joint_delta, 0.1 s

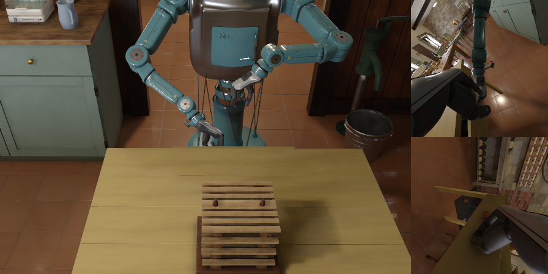R joints 62 36 -87 86 8 -14 -9, 596 -93 711, 78 -1 -63, 0 100 0, 0, tips 17 38 122, 18 48 124, 6 44 71. L joints 83 33 -81 110 72 -56 -1, 467 13 865, 7 0 -100, -24 97 -1, 17, tips 15 -24 124, 16 -69 125, 6 -44 74. Torso joints 230. Base. Camera 1820 -130 1779, -78 0 -62, 0 100 0

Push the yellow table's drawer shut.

R520483487457515527499501t500512496i502488494m500500497 L500500500499501500499499t500500500i500500500m500500500 B500500500
